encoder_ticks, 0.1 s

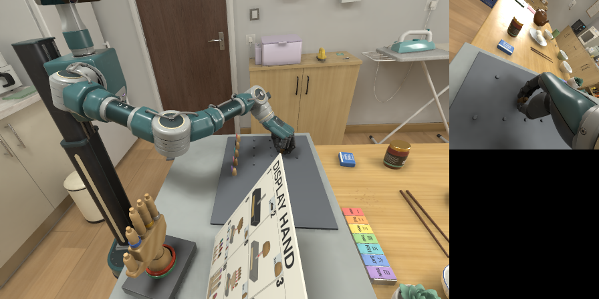R joints 71 28 -76 73 36 -79 76, 704 -141 26, 1 -1 -100, 88 -48 1, 8, tips 15 35 124, 24 57 125, 7 59 125, -10 40 60, -21 39 55. Torso joints 643. Base. Camera 498 -838 513, -1 83 -55, 100 -5 -9
2860,2364,1181,2881,2462,1145,2912,8,15,35,124,24,57,125,7,59,125,-10,40,60,-21,39,55,643,0,0,2048

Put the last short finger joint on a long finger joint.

2871,2366,1172,2886,2472,1142,2915,0,15,40,123,23,52,124,6,57,124,-10,40,59,-21,40,53,645,0,0,2048
